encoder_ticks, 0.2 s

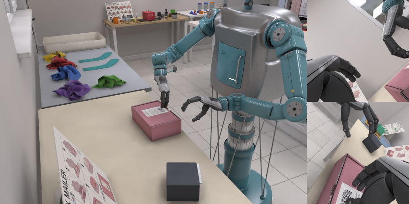R joints 45 31 -52 104 60 -68 -25, 452 -71 114, 9 -3 -100, 25 97 -1, 26, tips 15 26 124, 21 67 125, 4 68 125. L joints 25 44 -82 122 -67 -68 99, 407 108 133, 78 -15 -61, -60 13 -79, 66, tips 15 -6 124, 21 -88 125, 4 -88 125. Torso joints 357. Base. Camera 957 1033 718, -34 -83 -44, -92 39 -3
2562,2400,1458,3227,2731,1273,1763,26,15,26,124,21,67,125,4,68,125,2332,2552,1114,3442,1283,1270,3170,66,15,-6,124,21,-88,125,4,-88,125,357,0,0,2048

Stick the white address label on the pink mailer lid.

2562,2400,1458,3226,2731,1274,1762,26,15,26,124,21,67,125,4,67,126,2350,2617,1122,3455,1285,1304,3218,68,15,-5,124,21,-88,125,4,-89,125,357,0,0,2048
